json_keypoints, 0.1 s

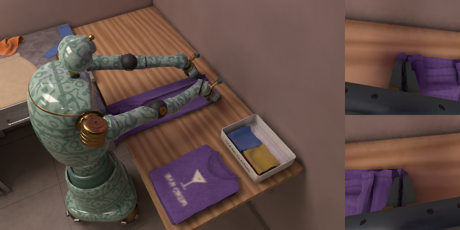R 802 -88 820, 63 11 -77, 19 -98 1, 5. L 807 114 820, 64 -10 -76, -15 -99 0, 6. Base. Camera 109 -978 1984, 26 59 -77, 89 -45 -3
{"right": {"points": [726.2, -101.2, 911.9, 799.6, -75.6, 819.6, 804.2, -100.2, 819.9]}, "left": {"points": [730.9, 125.9, 911.5, 805.5, 101.6, 819.8, 809.4, 126.9, 819.8]}, "base": [0.0, 0.0, 0.000]}

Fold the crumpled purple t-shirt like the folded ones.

{"right": {"points": [726.1, -99.2, 910.7, 799.0, -74.0, 818.0, 803.4, -97.2, 818.2]}, "left": {"points": [731.0, 122.4, 910.8, 805.6, 98.7, 819.0, 809.3, 122.8, 819.0]}, "base": [0.1, 0.2, 0.000]}
